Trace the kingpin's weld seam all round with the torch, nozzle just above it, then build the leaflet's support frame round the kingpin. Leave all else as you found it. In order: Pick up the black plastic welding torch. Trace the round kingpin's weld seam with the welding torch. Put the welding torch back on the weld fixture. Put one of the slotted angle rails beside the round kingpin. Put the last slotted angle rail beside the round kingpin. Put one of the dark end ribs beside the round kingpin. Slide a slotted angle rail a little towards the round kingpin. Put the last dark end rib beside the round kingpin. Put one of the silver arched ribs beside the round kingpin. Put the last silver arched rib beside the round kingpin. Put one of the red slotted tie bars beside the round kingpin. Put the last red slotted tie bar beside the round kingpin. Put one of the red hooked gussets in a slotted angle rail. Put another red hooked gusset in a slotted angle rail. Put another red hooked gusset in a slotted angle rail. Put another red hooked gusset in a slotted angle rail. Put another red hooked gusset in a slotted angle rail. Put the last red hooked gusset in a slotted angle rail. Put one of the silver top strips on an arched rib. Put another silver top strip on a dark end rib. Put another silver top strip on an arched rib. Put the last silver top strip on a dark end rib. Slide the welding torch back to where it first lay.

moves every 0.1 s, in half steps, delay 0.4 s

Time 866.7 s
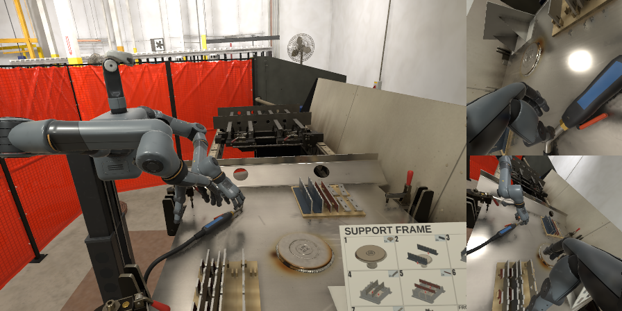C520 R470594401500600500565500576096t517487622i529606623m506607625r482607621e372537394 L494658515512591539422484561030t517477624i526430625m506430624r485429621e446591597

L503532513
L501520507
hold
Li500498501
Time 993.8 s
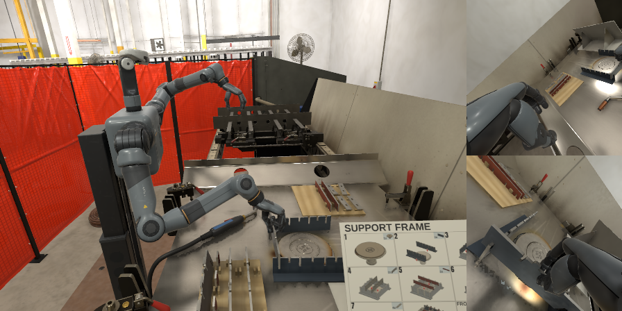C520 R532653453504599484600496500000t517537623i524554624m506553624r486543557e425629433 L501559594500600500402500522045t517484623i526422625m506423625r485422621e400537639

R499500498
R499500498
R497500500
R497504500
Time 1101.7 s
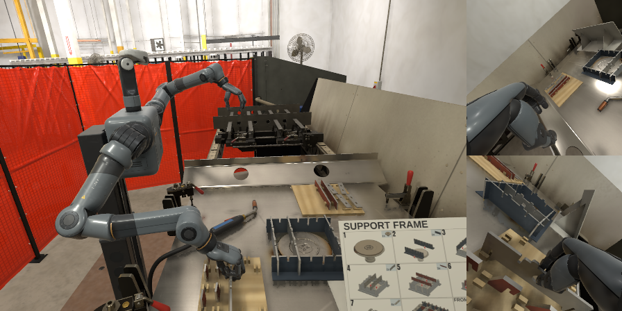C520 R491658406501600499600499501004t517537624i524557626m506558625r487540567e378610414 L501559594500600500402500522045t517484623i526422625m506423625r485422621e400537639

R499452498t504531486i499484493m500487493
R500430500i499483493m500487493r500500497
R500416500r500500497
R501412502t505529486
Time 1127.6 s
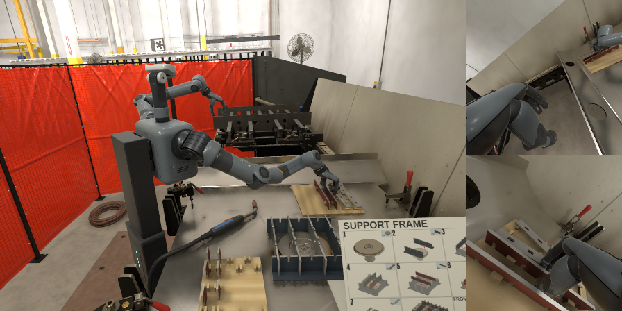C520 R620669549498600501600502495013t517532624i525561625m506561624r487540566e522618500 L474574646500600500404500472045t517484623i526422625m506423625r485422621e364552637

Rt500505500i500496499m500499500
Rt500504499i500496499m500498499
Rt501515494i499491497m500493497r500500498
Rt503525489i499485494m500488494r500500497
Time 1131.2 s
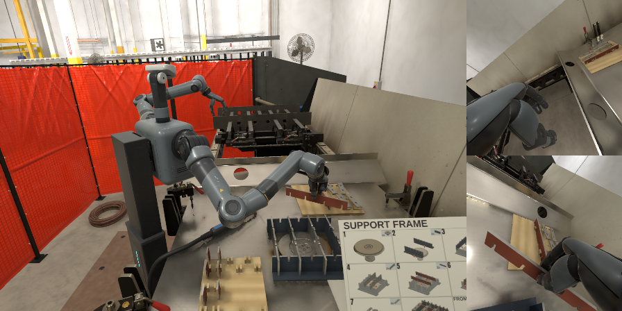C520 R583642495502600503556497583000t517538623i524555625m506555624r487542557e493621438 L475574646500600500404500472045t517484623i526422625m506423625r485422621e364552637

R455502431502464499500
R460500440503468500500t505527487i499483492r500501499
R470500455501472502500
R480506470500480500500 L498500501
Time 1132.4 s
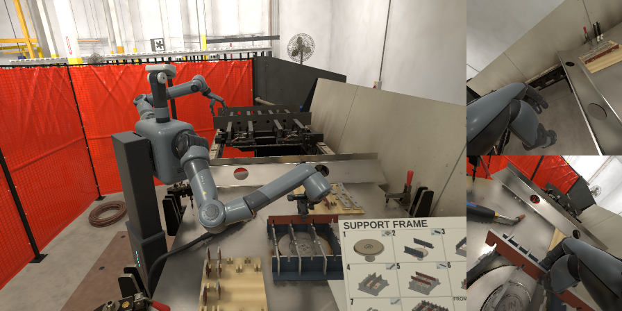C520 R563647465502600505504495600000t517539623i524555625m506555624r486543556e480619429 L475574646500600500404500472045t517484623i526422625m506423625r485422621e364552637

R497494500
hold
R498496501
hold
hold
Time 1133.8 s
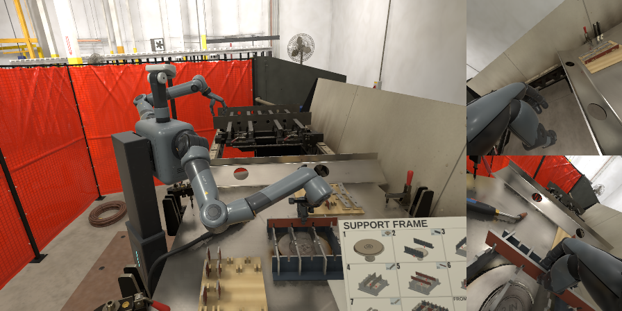C520 R564652467500600504503496600000t517539623i524555625m506555624r486543556e481620430 L475574646500600500404500472045t517484623i526422625m506423625r485422621e364552637

hold
hold
hold
hold
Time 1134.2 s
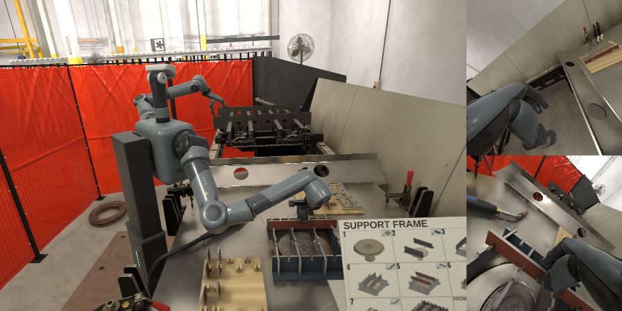C520 R564654467500600504502496600000t517539623i524555625m506555624r486543556e481620431 L475574646500600500404500472045t517484623i526422625m506423625r485422621e364552637

hold
hold
hold
hold
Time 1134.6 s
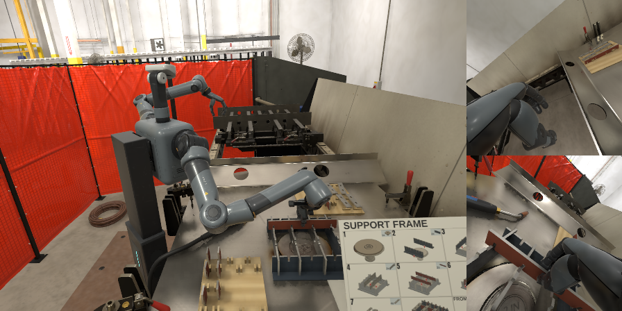C520 R564654467500600504502496600000t517539623i524555625m506555624r486543556e481620431 L475574646500600500404500472045t517484623i526422625m506423625r485422621e364552637

hold
hold
R499502498
R499506498503500500500
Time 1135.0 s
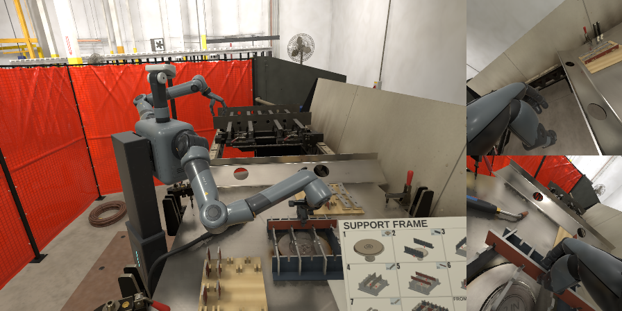C520 R564654467500600504502496600000t517539623i524555625m506555624r486543556e481620431 L475574646500600500404500472045t517484623i526422625m506423625r485422621e364552637

R497508500
R497508500
R497506500
R497502500
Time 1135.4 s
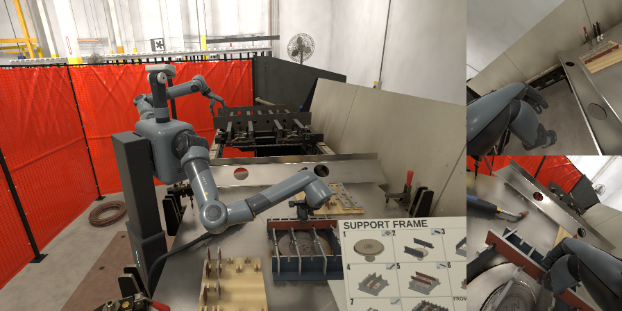C520 R564655467500600504502496600000t517539623i524555625m506555624r486543556e481621431 L475574646500600500404500472045t517484623i526422625m506423625r485422621e364552637

R496500501
R496500501
R496500501
hold
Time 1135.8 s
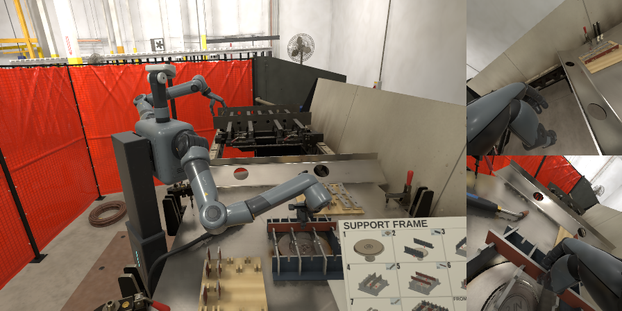C520 R563657467500600505502495600000t517539623i524555625m506555624r486543556e480621431 L475574646500600500404500472045t517484623i526422625m506423625r485422621e364552637

R497500500
R497502500
R498500501
hold
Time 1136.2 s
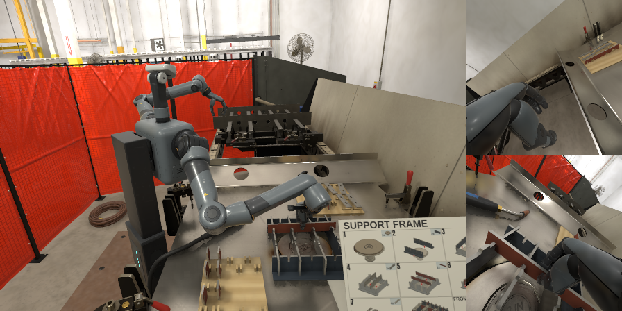C520 R563658467500600505502495600000t517539623i524555625m506555624r486543556e480622431 L475574646500600500404500472045t517484623i526422625m506423625r485422621e364552637

hold
hold
R498502501
R498510501t506527488i499482492
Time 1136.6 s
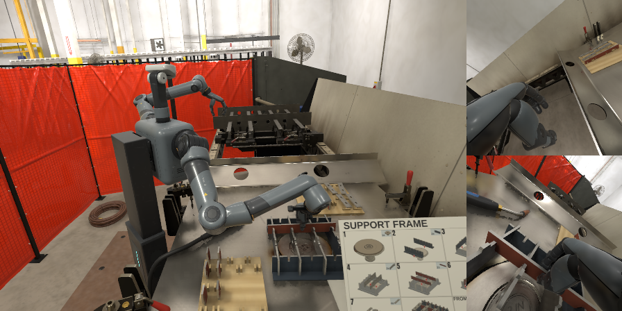C520 R563659467500600505502495600000t517539623i524555625m506555624r486543556e479622431 L475574646500600500404500472045t517484623i526422625m506423625r485422621e364552637

R498514501
R498512501
R497506500
hold
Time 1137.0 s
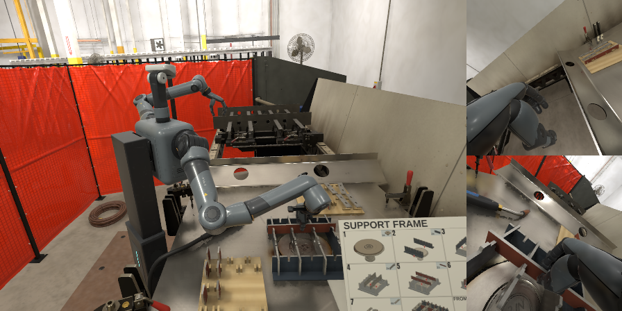C520 R563659467500600505502495600000t517539623i524555625m506555624r486543556e479622431 L475574646500600500404500472045t517484623i526422625m506423625r485422621e364552637

hold
hold
hold
hold
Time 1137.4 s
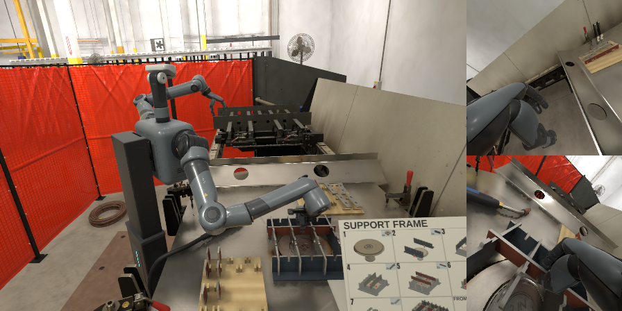C520 R563662467500600505502495600000t517538623i524555625m506555624r486543556e479623432 L474574646500600500404500472045t517484623i526422625m506423625r485422621e364552637

Rt505526489i499483492m500488494
R498504501t502513496i499492497m500494498
Rt500500499i500501500m500501500
Rt500499500
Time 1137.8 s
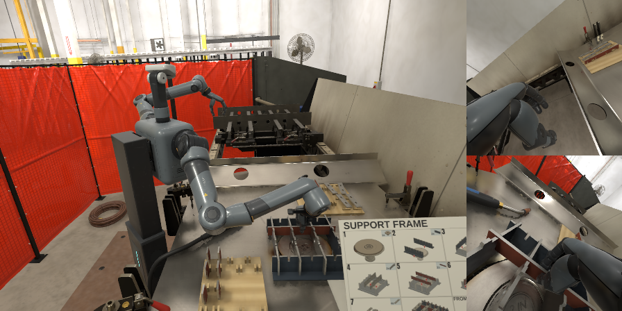C520 R563662467500600505502495600000t517538623i524555625m506555624r486543556e479623432 L475574646500600500404500472045t517484623i526422625m506423625r485422621e364552637

Rt500499500i500502500m500502500
Rt500499500i500502500m500502500
Rt501498500i500503500m500503500
Rt500496500i501505500m500504500r500498504
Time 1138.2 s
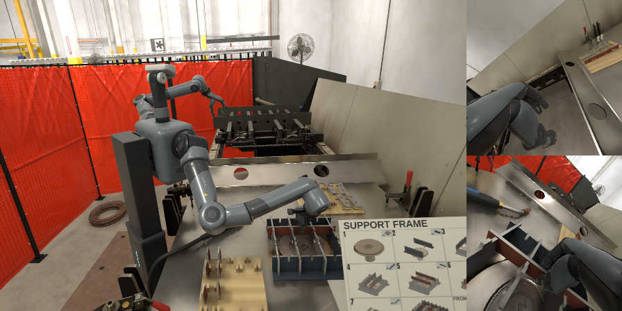C520 R563662467500600505502495600003t517537623i524556625m506556624r486543556e479623432 L474574646500600500404500472045t517484623i526422625m506423625r485422621e364552637

Rr500499505
Rr500499505
Rm500501500r500499506
R500488500r500499505
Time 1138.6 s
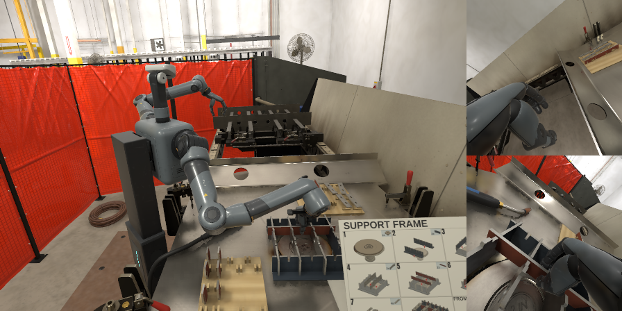C520 R563662467500600505502495600007t517534623i525558625m506558624r486543556e479623432 L474574646500600500404500472045t517484623i526422625m506423625r485422621e364552637

R502472499r500499504
R502452499r500500502
R500438500
R506440510500506500500r500500501
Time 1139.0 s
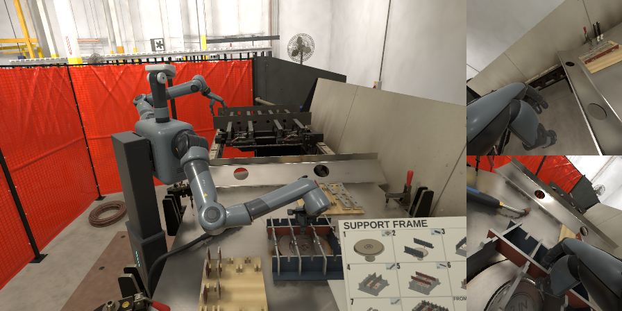C520 R563662467499600505502495600013t517532624i525562625m506561624r487541563e479623432 L474574646500600500404500472045t517484623i526422625m506423625r485422621e364552637

R515456524500516500500
R528472542498524501500
R536488558498532501500
R538496564498536501500
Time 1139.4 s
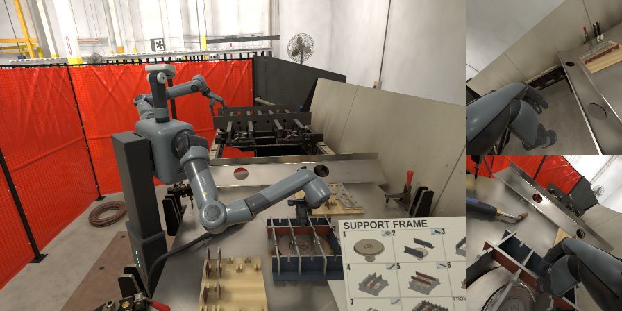C520 R563651467500600505503495600014t517532624i525562625m506561624r487540566e480621430 L474574646500600500404500472045t517484623i526422625m506423625r485422621e364552637

R540498569498538501500
R540498566498538501500
R540496569500540500500
R540496569500540500500
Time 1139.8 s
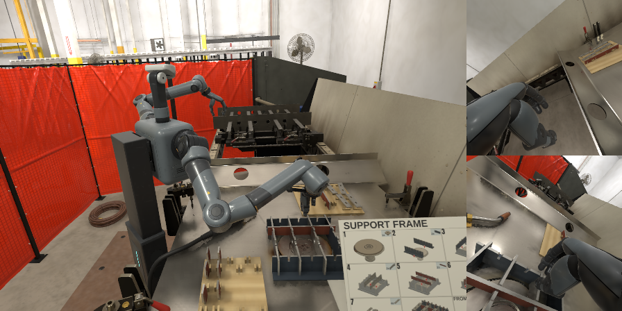C520 R569646477500600504522496597014t517532624i525562625m506561624r487540567e483620432 L474574646500600500404500472045t517484623i526422625m506423625r485422621e364552637

R540496569499538498500
R541496567497538500500
R541498567497538500500
R541498570498538501500
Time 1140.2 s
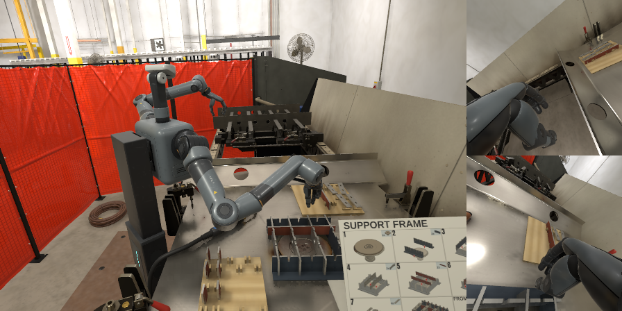C520 R577646492499600504549497587014t517532624i525562625m506561624r487540567e489622436 L474574646500600500404500472045t517484623i526422625m506423625r485422621e364552637

R540496569500538500500
R540496569499538498500
R540498569497538500500
R540498569497538500500
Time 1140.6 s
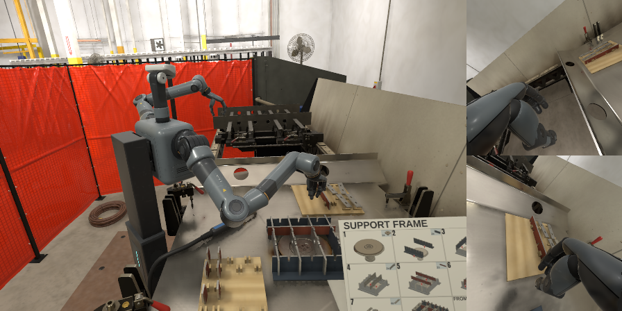C520 R586645506499600502571499570014t517532624i525562625m506561624r487540567e496623442 L474574646500600500404500472045t517484623i526422625m506423625r485422621e364552637

R540498569497538500500
R540496569497538500500
R538496570498538501500
R537496566497538500500
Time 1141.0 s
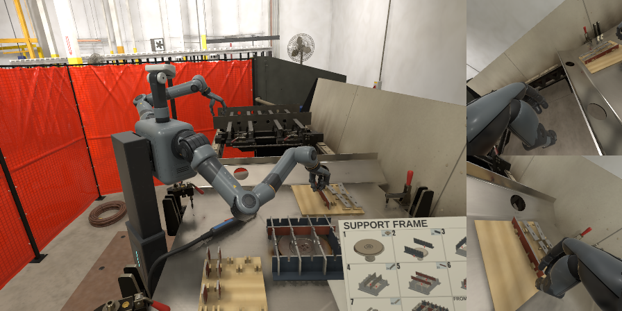C520 R594645520498600502588500548014t517532624i525562625m506561624r487540567e506625454 L474574646500600500404500472045t517484623i526422625m506423625r485422621e364552637

R532498557497536500500
R527504548499534498500
R523512543499532498500
R521528537499522498500
